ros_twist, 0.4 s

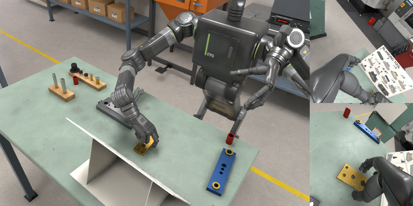R 520 -67 27, 0 0 -100, -9 100 0, 61, tips 15 9 124, 24 85 126, 6 85 126, -10 41 66, -22 40 59. L 405 216 369, 57 -68 -47, -55 -73 40, 96, tips 15 12 123, 21 -106 124, 4 -106 125, -13 -107 122, -28 -104 102. Base. Camera 1087 369 816, -63 -45 -63, -61 79 5

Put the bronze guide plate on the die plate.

right_twist: {linear: {x: 0.000, y: 0.001, z: -0.023}, angular: {x: 0.00, y: 0.00, z: 0.00}}
right_gripper: {position: 0.062}
right_thumb: {thumb_x: 0.000, thumb_y: 0.000, thumb_z: 0.000}
right_index: {index_x: 0.000, index_y: 0.000, index_z: 0.000}
right_middle: {middle_x: 0.000, middle_y: 0.000, middle_z: 0.000}
right_ring: {ring_x: 0.000, ring_y: 0.000, ring_z: 0.000}
right_little: {little_x: 0.000, little_y: 0.000, little_z: 0.000}
left_twist: {linear: {x: 0.000, y: 0.000, z: 0.000}, angular: {x: 0.00, y: 0.00, z: 0.00}}
left_gripper: {position: 0.096}
left_thumb: {thumb_x: 0.000, thumb_y: 0.000, thumb_z: 0.000}
left_index: {index_x: 0.000, index_y: 0.000, index_z: 0.000}
left_middle: {middle_x: 0.000, middle_y: 0.000, middle_z: 0.000}
left_ring: {ring_x: 0.000, ring_y: 0.000, ring_z: 0.000}
left_little: {little_x: 0.000, little_y: 0.000, little_z: 0.000}
cmd_vel: {linear: {x: 0.000, y: 0.000}, angular: {z: 0.000}}
